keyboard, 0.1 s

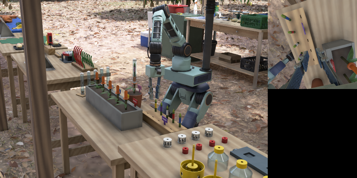R 123 648 1864, 0 100 1, -89 0 -46, 28. Camera 1550, 0 31 95, 100 -1 0

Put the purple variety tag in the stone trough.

> d14 f5 s17
